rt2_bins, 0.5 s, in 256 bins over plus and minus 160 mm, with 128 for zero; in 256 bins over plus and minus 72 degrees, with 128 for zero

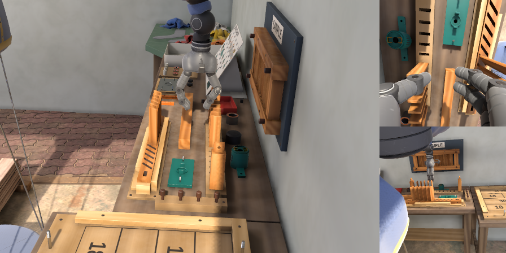R 882 -112 176, -2 1 -100, -100 -4 2, 42, tips 0 -33 176, 15 32 178, -15 31 178. Base. Camera 910 -1468 698, -3 91 -41, 100 5 4

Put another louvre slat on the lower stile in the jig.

0 177 138 104 127 127 151 185 128 128 128 128 128 128 128 128 128 128 128 128
